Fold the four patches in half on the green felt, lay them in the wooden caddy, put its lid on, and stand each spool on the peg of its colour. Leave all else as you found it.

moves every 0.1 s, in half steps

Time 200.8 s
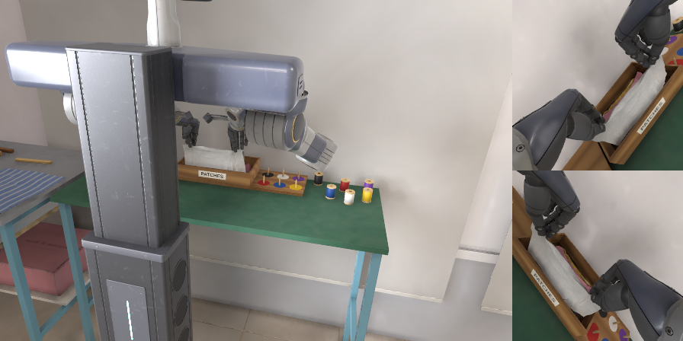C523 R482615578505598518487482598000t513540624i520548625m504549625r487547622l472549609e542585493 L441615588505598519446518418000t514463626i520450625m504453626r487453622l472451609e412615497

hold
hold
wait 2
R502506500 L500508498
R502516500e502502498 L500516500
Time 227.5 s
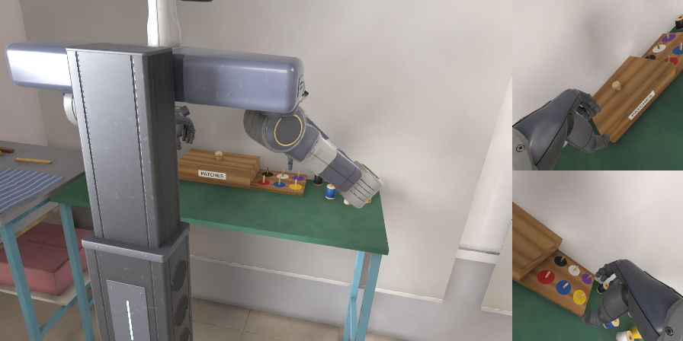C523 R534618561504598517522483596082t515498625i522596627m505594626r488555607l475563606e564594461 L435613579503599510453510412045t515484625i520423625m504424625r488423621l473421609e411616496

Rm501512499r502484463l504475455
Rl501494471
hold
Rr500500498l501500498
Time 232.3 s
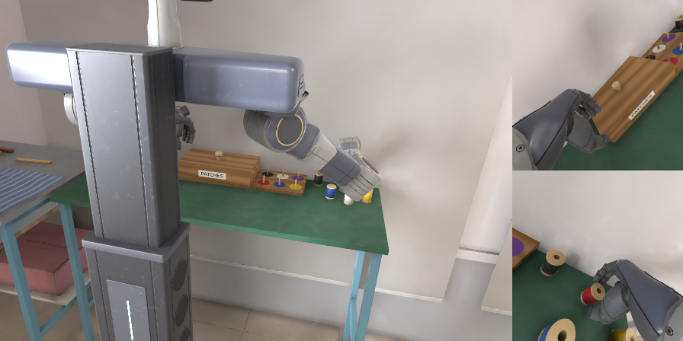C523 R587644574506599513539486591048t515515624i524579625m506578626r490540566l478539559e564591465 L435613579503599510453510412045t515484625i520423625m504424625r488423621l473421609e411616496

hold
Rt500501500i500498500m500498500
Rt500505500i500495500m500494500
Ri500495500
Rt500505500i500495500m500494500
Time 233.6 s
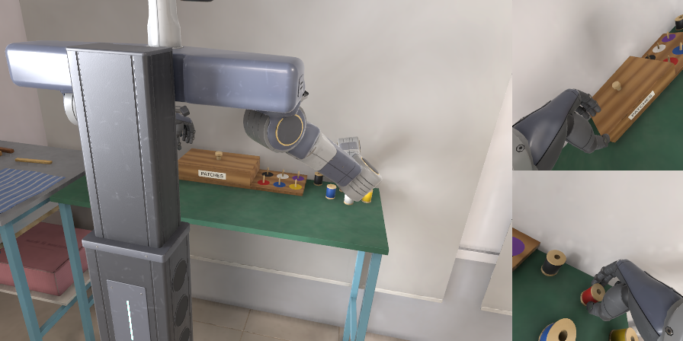C523 R587644574506599513539486591029t515522625i524566626m506566626r490540566l478539559e564591465 L435613579503599510453510412045t515484625i520423625m504424625r488423621l473421609e411616496

Rt501511498
Rm500494498r500500497
Rt500509498i500496499r500500497l501500498
Rl500501498
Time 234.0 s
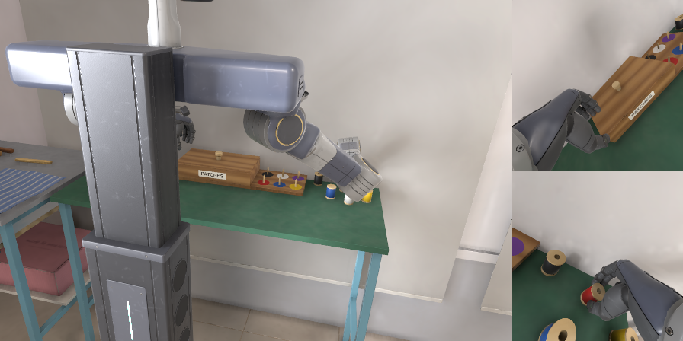C523 R587644574506599513539486591027t515524625i524566626m506566626r490540562l479539556e564591465 L435613579503599510453510412045t515484625i520423625m504424625r488423621l473421609e411616496

Rr500500497l500500498
Ri499496499r500500497l500500498
R498492498t501510498l500501498e504490504
R498486498r499501498l500501498
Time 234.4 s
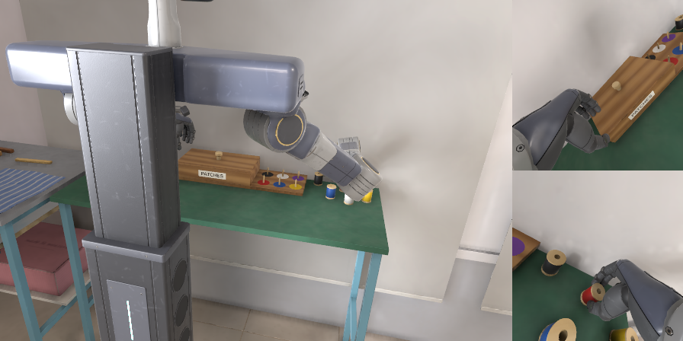C523 R587644574506599513539486591027t515524625i524566626m506566626r491540559l479540553e565590465 L435613579503599510453510412045t515484625i520423625m504424625r488423621l473421609e411616496

R498478498
R496476498r500501499l500501499
R496472498r500501499l500501499
R496468498
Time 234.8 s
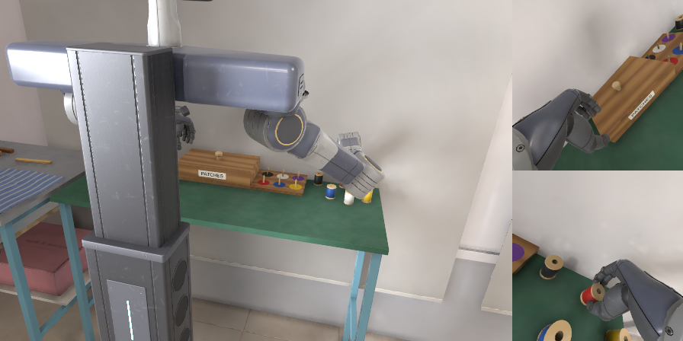C523 R587639574506599513539486591027t516524625i524566626m506566626r490541557l478541552e566589464 L435613579503599510453510412045t515484625i520423625m504424625r488423621l473421609e411616496

R490462499
R480458498500498500500t500510498r500501499
R470460499500496500500
R462468500500496500500
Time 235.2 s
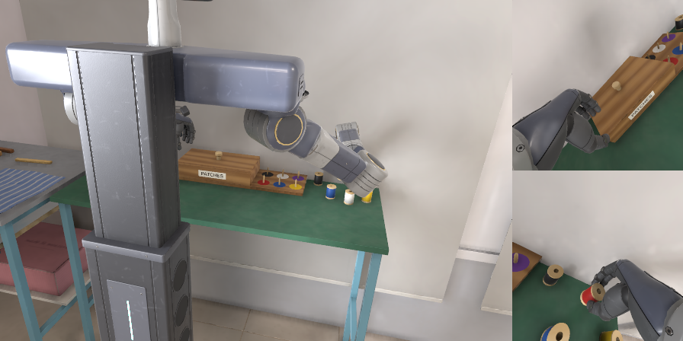C523 R583631574506599513537486592027t516524625i524566626m506566626r490542556l478542551e567587464 L435613579503599510453510412045t515484625i520423625m504424625r488423621l473421609e411616496

R446478502500494500500e501496506
R428486502500494502500e497500508
R414488504500494500500e491506511
R400492503500494500500e484510518
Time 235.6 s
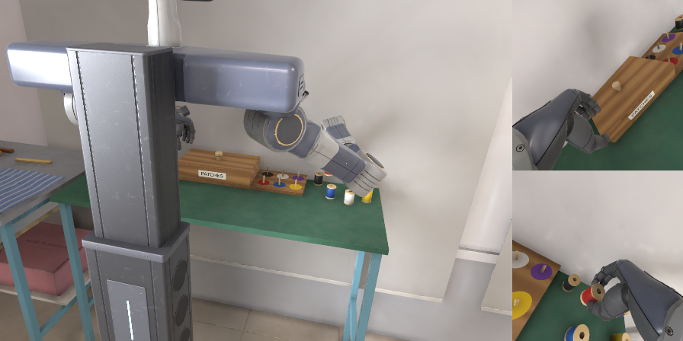C523 R568628575505599513533486593027t516524625i524566626m506566626r490542556l478542551e566588465 L435613579503599510453510412045t515484625i520423625m504424625r488423621l473421609e411616496

R394494502500494500500e480512522
R390496502500494500500e479510527
R394496504500494500500
R398498503498494500500
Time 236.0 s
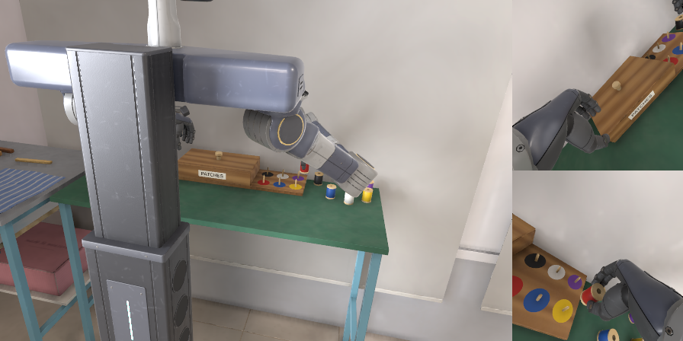C523 R545627576505599514529486595027t516524625i524566626m506566626r490542556l478542551e562591470 L435613579503599510453510412045t515484625i520423625m504424625r488423621l473421609e411616496

R400500501498494500500
R400502503500494500500e472504535
R406502503500494502500e472500535
R416502501500494500500e471500531
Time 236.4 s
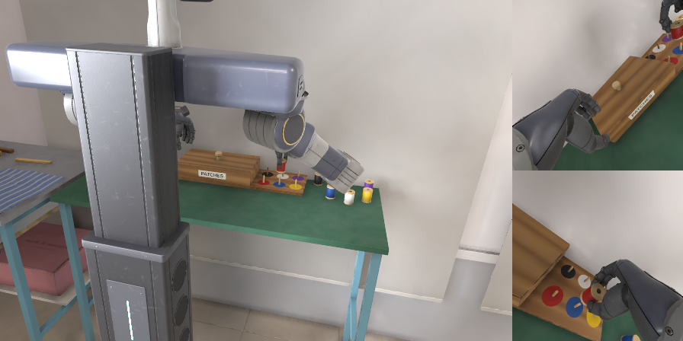C523 R523628577503599513525486596027t516524625i524566626m506566626r490542556l478542551e556592477 L435613579503599510453510412045t515484625i520423625m504424625r488423621l473421609e411616496

R434504501e475500525
R452504499500496500500e480500520
R466506500e485502514
R476508499e487504510
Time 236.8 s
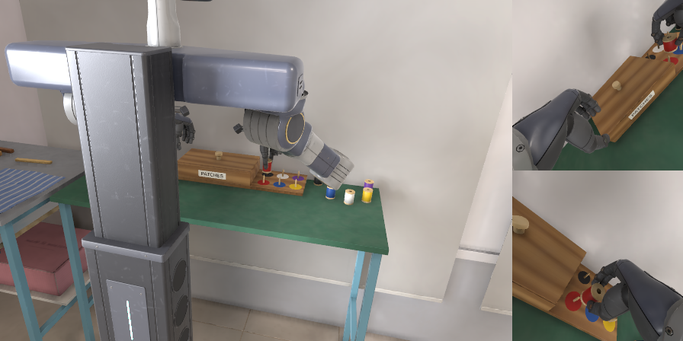C523 R512629577504599513522486596027t516524625i524566626m506566626r490542556l478542551e551592481 L435613579503599510453510412045t515484625i520423625m504424625r488423621l473421609e411616496

R484510498e491504505
R490510499e494504503
R494508499e496502502
hold
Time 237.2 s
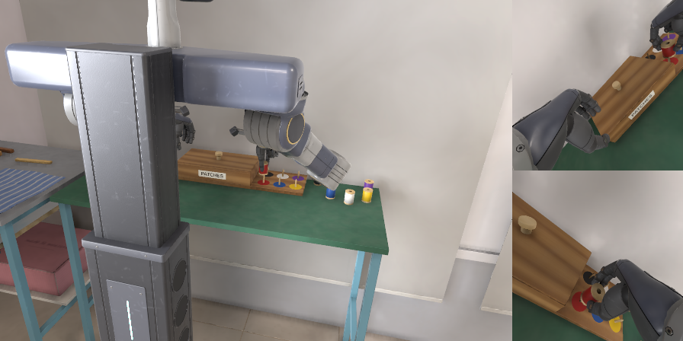C523 R509631577503599513522486596027t516524625i524566626m506566626r490542556l478542551e550593482 L435613579503599510453510412045t515484625i520423625m504424625r488423621l473421609e411616496

hold
R502498500
R502500502
R502500504t500511498i499495499r499501500
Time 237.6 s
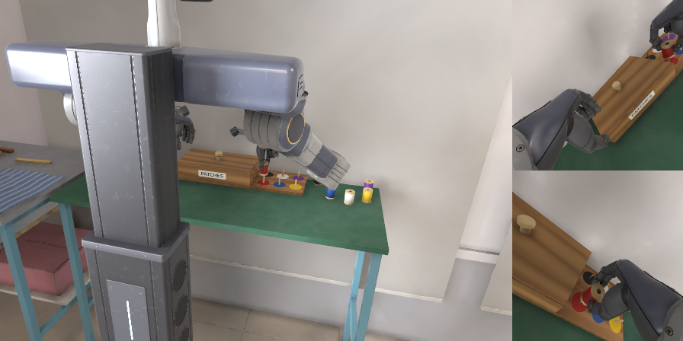C523 R510632578503599513522487597027t516524625i524566626m506566626r490542556l478542551e549593482 L435613579503599510453510412045t515484625i520423625m504424625r488423621l473421609e411616496

R502502502
R502504500
R502508498
R500510496
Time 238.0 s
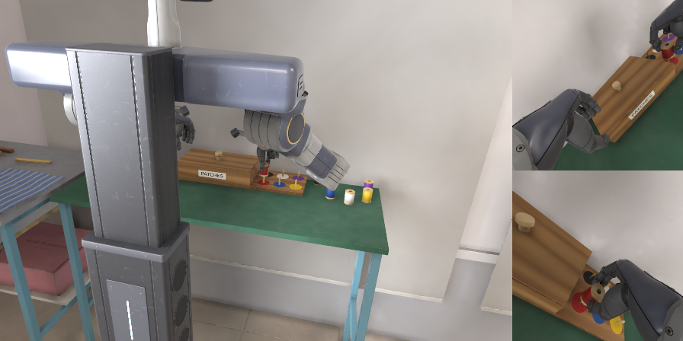C523 R510633578503599513522486597027t515524625i524566626m506566626r489543556l478542551e549593482 L435613579503599510453510412045t515484625i520423625m504424625r488423621l473421609e411616496

R500512496
R500512498
R500512498
R498512498
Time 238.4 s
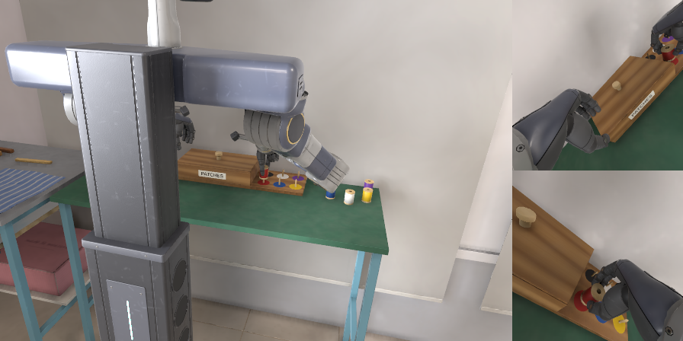C523 R510636578503599513522486597027t515524625i524566626m506566626r489543556l478542551e549594481 L435613579503599510453510412045t515484625i520423625m504424625r488423621l473421609e411616496

R500514498
R500514498
R500516498
R500516498
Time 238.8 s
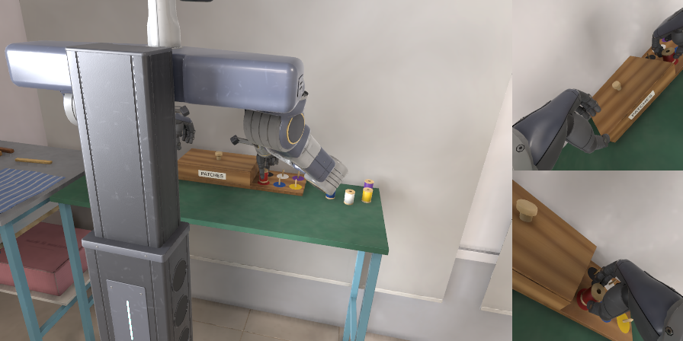C523 R510639578503599513522486596027t515524625i524566626m506566626r489543556l478542551e548596481 L435613579503599510453510412045t515484625i520423625m504424625r488423621l473421609e411616496

R500514498
R500508498
hold
Rt502512497i499494498
Rt502513497
Rt501510498i499495499m500496499
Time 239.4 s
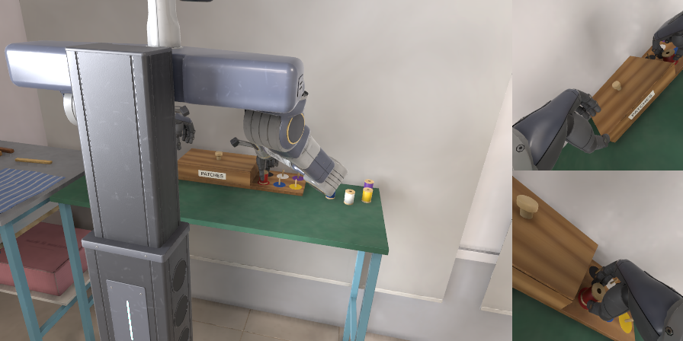C523 R510641578503599513522486596027t515524624i524566625m506566626r489543556l478542551e547597480 L435613579503599510453510412045t515484625i520423625m504424625r488423621l473421609e411616496

Rt500503500i500498500m500498500
Rt500499500i500501500m500501500
Rt500497500i500502500m500502500
Rt500496500i500503500m500503500
Rt500496500i500504500m500504500
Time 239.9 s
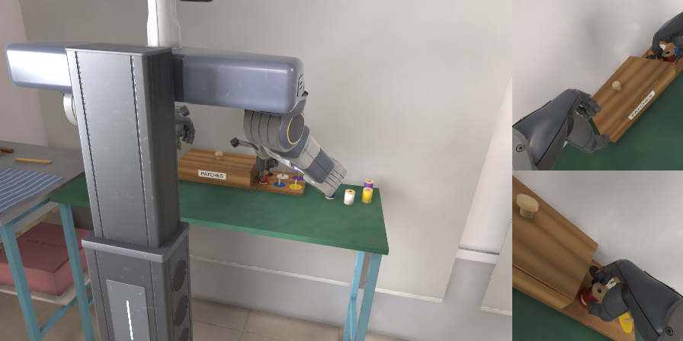C523 R510641578503599513522487597031t515522625i524568626m506568626r489543556l478542551e547597480 L435613579503599510453510412045t515484625i520423625m504424625r488423621l473421609e411616496

Rt500494500i500509500m500509500r500499502l501498502
Rt500496500i500507500m500507499r500498506l501497503
Rt500498500r500499504l500498505
hold
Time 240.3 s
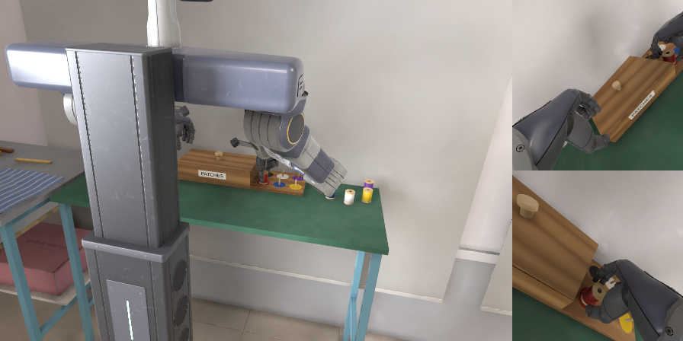C523 R510641578503599513522486597045t515516625i524577626m506576625r490541561l478539555e547597480 L435613579503599510453510412045t515484625i520423625m504424625r488423621l473421609e411616496

Rr500500502l501500503
Rl501500502
Rr500500502
R500496498r500500502l500500502
R500494498r500500502
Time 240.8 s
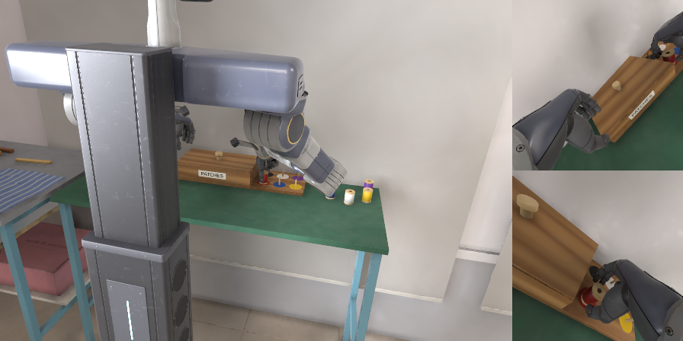C523 R510641578503599513522486597045t515516625i524577626m506577625r490541563l479539558e547597480 L435613579503599510453510412045t515484625i520423625m504424625r488423621l473421609e411616496

R500490498r500500502
R500484498
R500474498r500499501e507486507
R502464498e509482509
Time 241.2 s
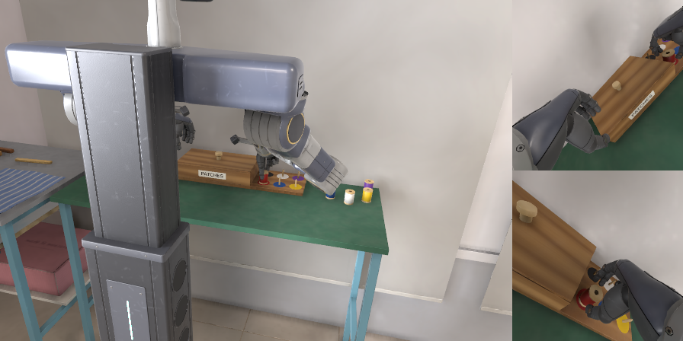C523 R510639578503599513522486597045t515516625i524577626m506577625r490541565l478539559e548595481 L435613579503599510453510412045t515484625i520423625m504424625r488423621l473421609e411616496

R508460499e511484507
R512462501e511486505
R508476499e506490503
R504490498
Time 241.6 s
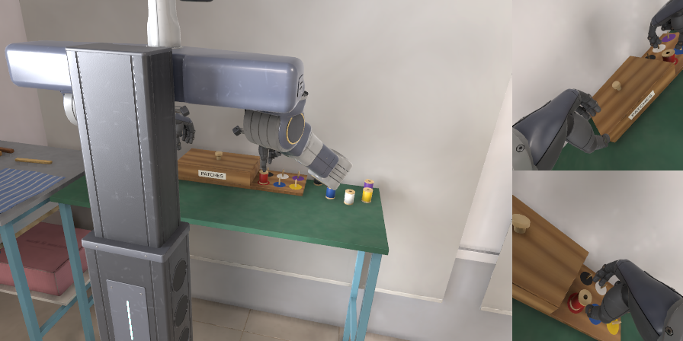C523 R512631578503599513522486596045t515516625i524577626m506577625r490540566l478539559e550592482 L435613579503599510453510412045t515484625i520423625m504424625r488423621l473421609e411616496

hold
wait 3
R500500500
hold
R500500498
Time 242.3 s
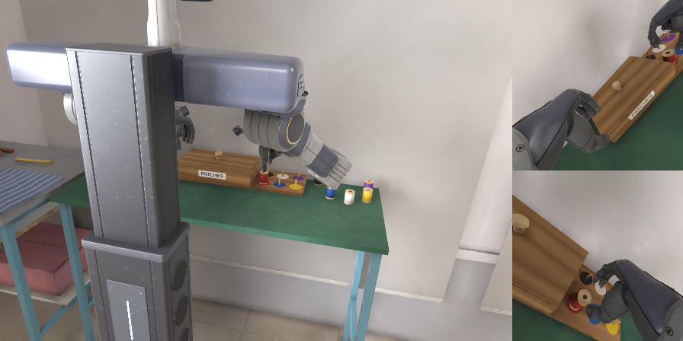C523 R512631579503599513522486597045t515516625i524577626m506577625r490540566l478539559e550592482 L435613579503599510453510412045t515484625i520423625m504424625r488423621l473421609e411616496

hold
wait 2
R520494502
R543492503
R557490506
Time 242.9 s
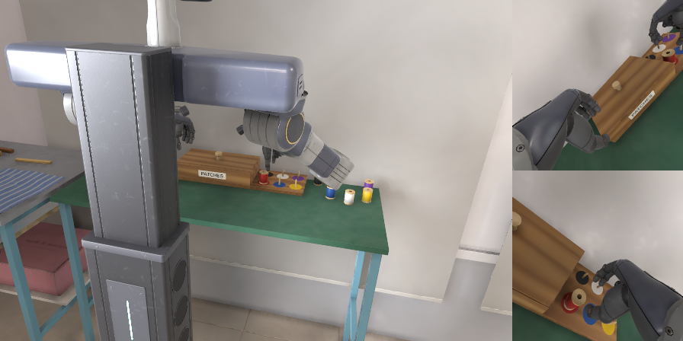C523 R515630579503599513523486596045t515516625i524577626m506577625r490540566l478539559e552592481 L435613579503599510453510412045t515484625i520423625m504424625r488423621l473421609e411616496

R565490507
R574492510e526486485
R582494511e527482487
R594498512e524484485
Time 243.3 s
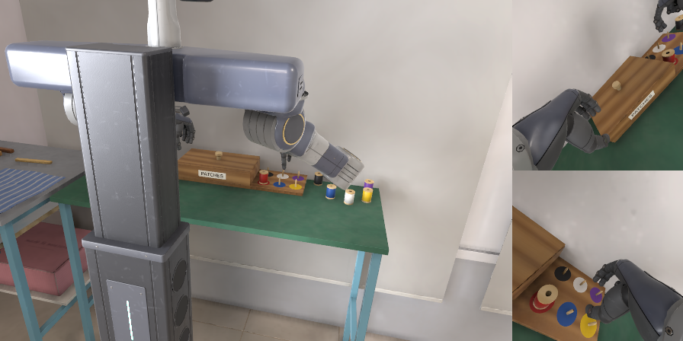C523 R532629581503599513522487597045t515516625i524577626m506577625r490540566l478539559e557589477 L435613579503599510453510412045t515484625i520423625m504424625r488423621l473421609e411616496

R604502514e523484487
R608506514e519484492
R602512513e512486497
R582524509e504492502
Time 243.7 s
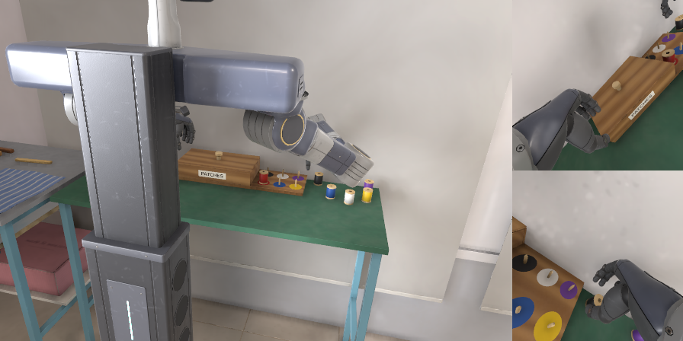C523 R556631585503599513522487597045t515516625i524577626m506577625r490540566l478539559e562586475 L435613579503599510453510412045t515484625i520423625m504424625r488423621l473421609e411616496

R557532508e496498504
R535534504e493504507
R519538506m499507501e489506509
R509538507m499509501e487506512
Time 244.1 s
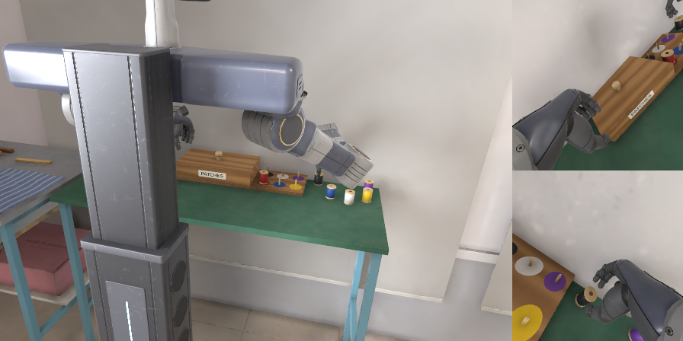C523 R564636585504599515522485596042t515516625i524577626m507570625r490540566l478539559e561587474 L435612578503599511453511412045t515484625i520423625m504424625r488423621l473421609e411616496

R503534508m499510501e487504512
R499528508m500511501e489500513
R499526508m500513500
R499522508m500514500
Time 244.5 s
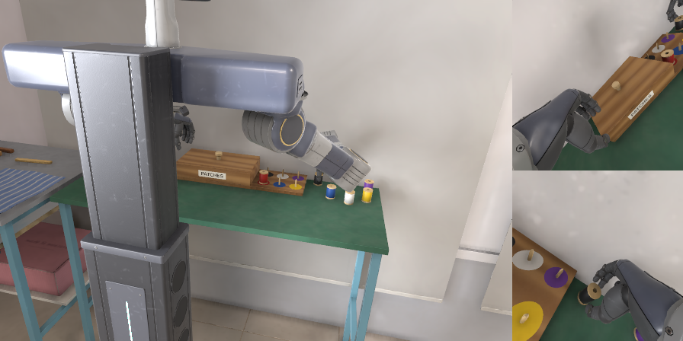C523 R565642585504599517523483596042t515516625i524577626m506571625r490540566l478539559e560589474 L435613578503599510453511412045t515484625i520423625m504424625r488423621l473421609e411616496

R497518508m500515500
Rm500515500
hold
Rm500515499
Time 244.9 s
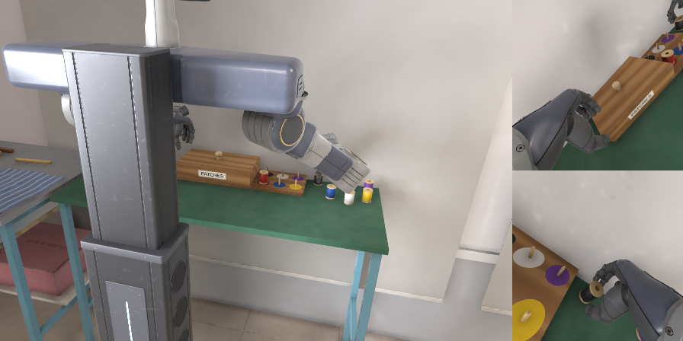C523 R565644585505598517523482596044t515516625i524577626m506573625r490540566l478539559e559590474 L435612578503599511453511412045t515484625i520423625m504424625r488423621l473421609e411616496

hold
R497506510492498503500t500502500i500498500m500507500
R497504508496498500500t500507499i499496499m501500500r500500499
R496504504502498500500t501511498i499494499m500497499r500500497l501500497
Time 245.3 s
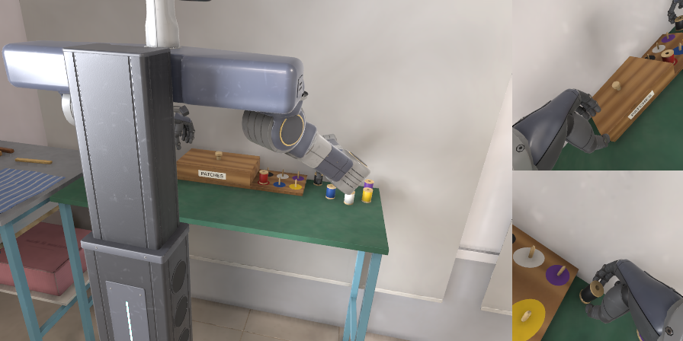C523 R565644585504598518523481596042t515517625i524576626m506573625r490540566l478539559e559591473 L435612578503599511453511412045t515484625i520423625m504424625r488423621l473421609e411616496

R494504501504498500500t500501500i500499500m500503501r500500501l501500500
R492502499506500499500m500506501
R494498497508500499500m500507502r500500502
R494496499510498497500t500498500i500501500m500506501l500500501
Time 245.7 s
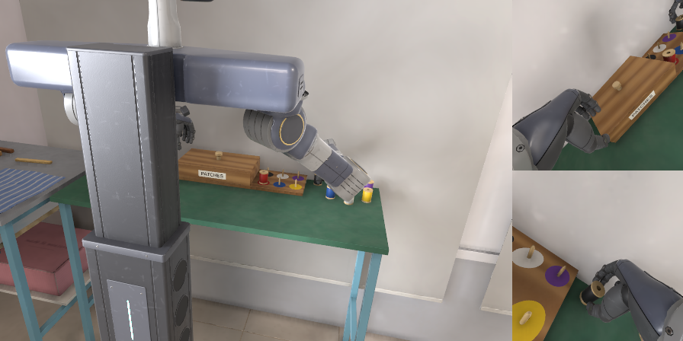C523 R565645586506597525522474594038t515520624i524574625m506574625r490540566l479539559e559594469 L435613579503599510453510412045t515484625i520423625m504424625r488423621l473421609e411616496

R494498499508498497500
R496500500506500499500m501503500
Rm501500499
Rm500499499
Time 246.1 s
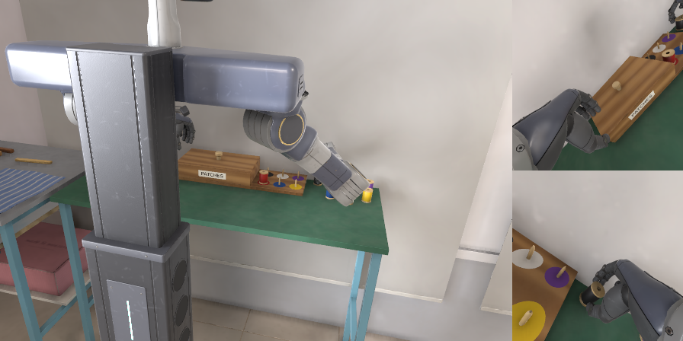C523 R564645586507595530522469593041t515520624i524574625m507577626r490540566l479539560e558596468 L435613579503599510453510412045t515484625i520423625m504424625r488423621l473421609e411616496

R496498498m500499499
Rm500499500
Rt500504500i500496500m500496500
R496500498i500495500
Rt500504500i500495500m500495500
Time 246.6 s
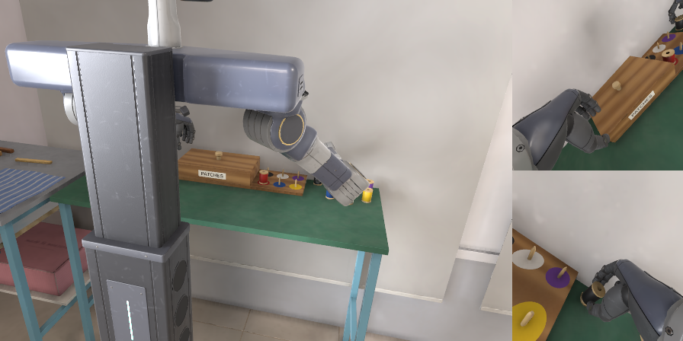C523 R564645586507595530522469593033t515523624i524570625m506572625r490540566l479539560e558596468 L435613579503599510453510412045t515484625i520423625m504424625r488423621l473421609e411616496

Rt500504500i500495500m500496500
Rt500499500i500499500m500496500
Rm500495500
Rt500504499i500497499m500499499
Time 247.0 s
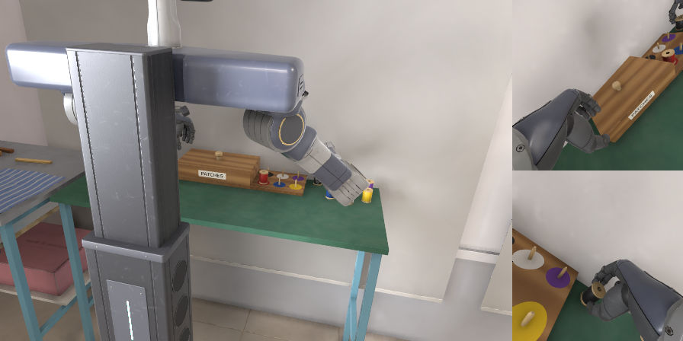C523 R564645586507595530522469593031t515522624i524569626m507567625r490540566l479539560e558596468 L435613579503599510453510412045t515484625i520423625m504424625r488423621l473421609e411616496

Rt501510498i499495499m500499499r500500497l500501498
R498498498t501508499i500497500m500501500l501500497
Rt501507499i499496499m500499500r500500497l501500497
Rt500507499m500498499r500500497l501501497
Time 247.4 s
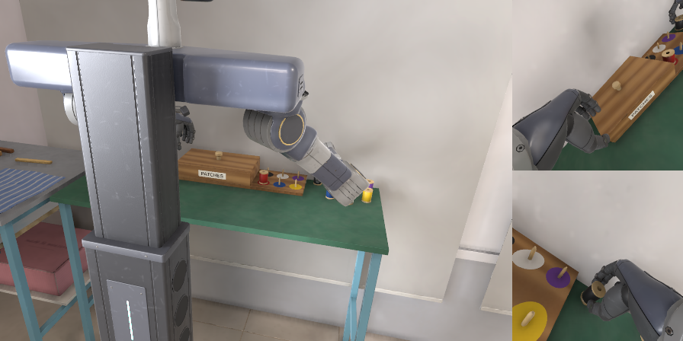C523 R564645586507595530522469593029t515525624i524569626m507569625r490540563l479539557e558596468 L435613579503599510453510412045t515484625i520423625m504424625r488423621l473421609e411616496

Ri499494499m500496499r500500497l501500498
Rr500500497l500500498
Rt501508499r500501497l500500498
hold
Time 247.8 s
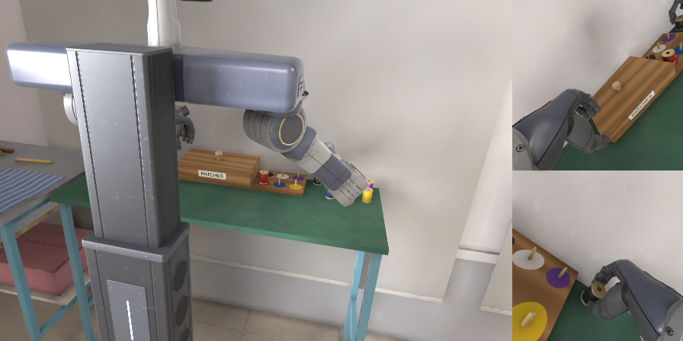C523 R564645586507595530522469593028t515524624i524568626m507567625r490541559l479540554e558596468 L435613579503599510453510412045t515484625i520423625m504424625r488423621l473421609e411616496

R498492498
R498484498m500498499r500501498l500501498
R498478498
R498474498
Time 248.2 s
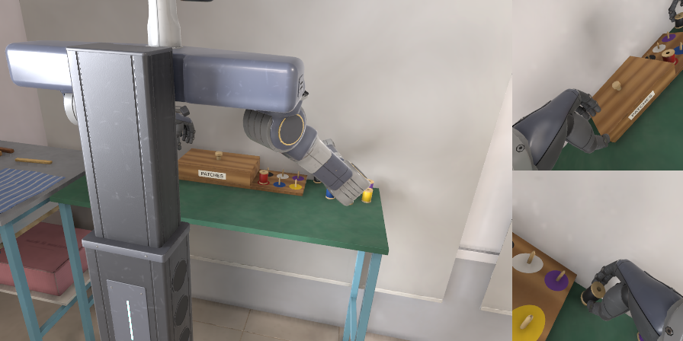C523 R564642586507595530522469593028t515525625i524568626m507568625r490542557l478541552e559596468 L435613579503599510453510412045t515484625i520423625m504424625r488423621l473421609e411616496

R498470498t501508498r500501499l500501499e510486503
R494466499e510486503
R488462497e508490501
R479456496e504492502
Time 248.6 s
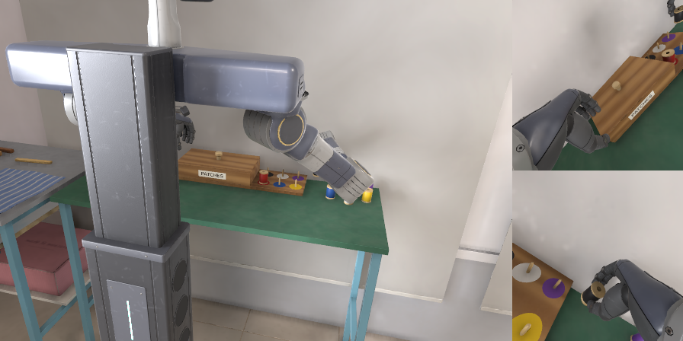C523 R562634586507595530522469593028t515525624i524568626m507568625r490542556l478541551e561594468 L435613579503599510453510412045t515484625i520423625m504424625r488423621l473421609e411616496

R470458497e500494504
R460466501e495498511
R440474507e488500519
R423480513e479502529
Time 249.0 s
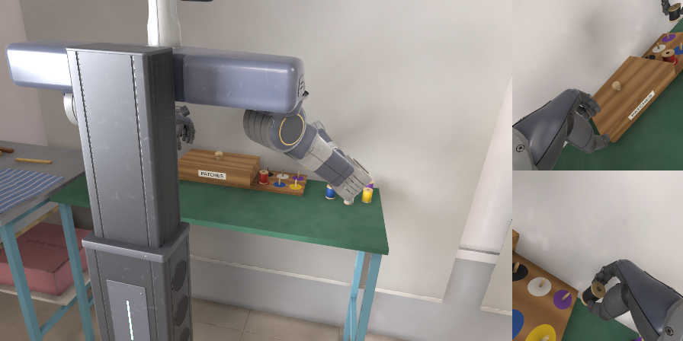C523 R551627587507595530522469593028t515525624i524568626m507568625r490542556l478541551e560593469 L435613579503599510453510412045t515484625i520423625m504424625r488423621l473421609e411616496

R411486518e472502535
R406490519e466502540
R406494521e463500542
R408500522e461498545
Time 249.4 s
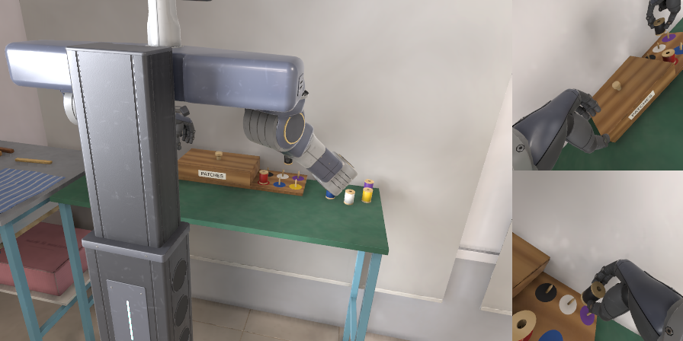C523 R531626592507595530522470593028t515525624i524568626m507568625r490542556l478541551e553594477 L435613579503599510453510412045t515484625i520423625m504424625r488423621l473421609e411616496

R416504522e461496543
R426504520e462494538
R445506514
R465510508
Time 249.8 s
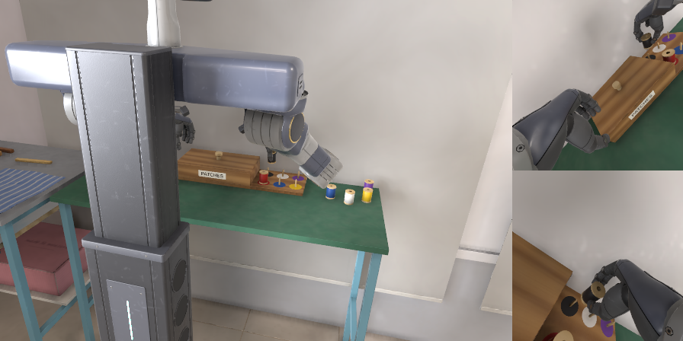C523 R517628596507595530522469593028t515525624i524568626m507568625r490542556l478541551e545593485 L435613579503599510453510412045t515484625i520423625m504424625r488423621l473421609e411616496

R480512502
R486514500
R490516499
R494514499
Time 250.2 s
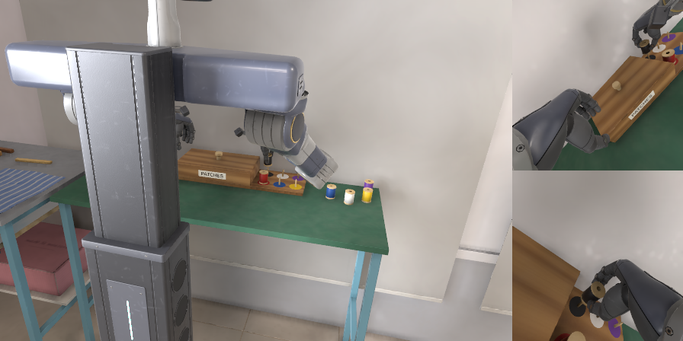C523 R514631597507595530522469593028t515525624i524568626m507568625r490542556l478541551e542594487 L435613579503599510453510412045t515484625i520423625m504424625r488423621l473421609e411616496

hold
hold
hold
hold
R502500500498500502500
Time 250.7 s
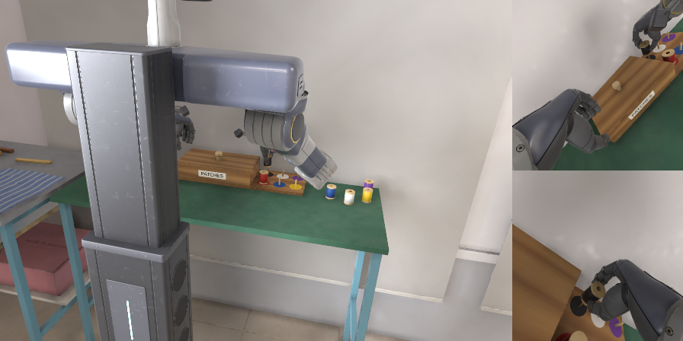C523 R514632596507595530522469593028t515525624i524568626m507568625r490542556l478541551e542595486 L435613579503599510453510412045t515484625i520423625m504424625r488423621l473421609e411616496

R504500502496500504500
R504500502494500505500
R504502500494500505500
R502504498496500504500
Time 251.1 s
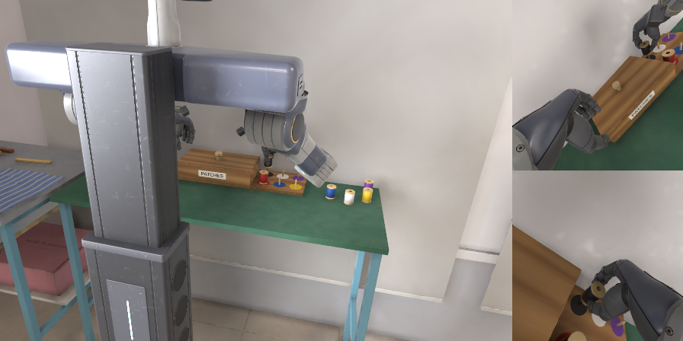C523 R515633597503597526523474594028t515525624i524568626m507568625r490542556l478541551e542593487 L435613579503599510453510412045t515484625i520423625m504424625r488423621l473421609e411616496

R500506498
R500510498
R500512498
R500512498m499499500
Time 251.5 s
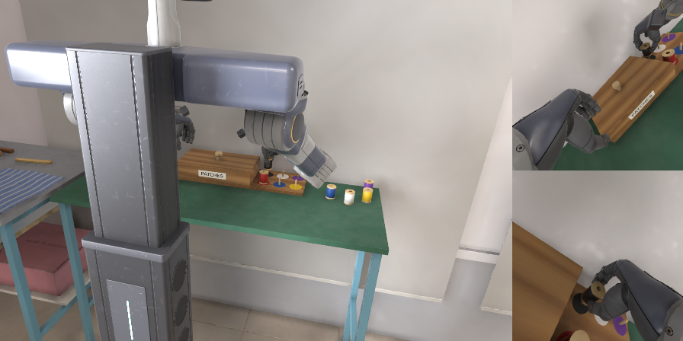C523 R515635597503597526523475594028t515525624i524568626m507568625r490542556l478541551e541594487 L435613579503599510453510412045t515484625i520423625m504424625r488423621l473421609e411616496

R498512496
R498512496
R500512498
R500514498
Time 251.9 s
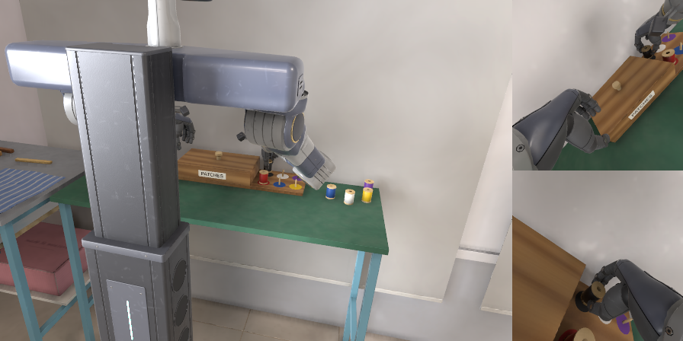C523 R515638597503597526523474594028t515525624i524568626m506568625r490542556l478541551e541595487 L435613579503599510453510412045t515484625i520423625m504424625r488423621l473421609e411616496

R500516498
R500516498m500498500
R500514498i500494498
hold
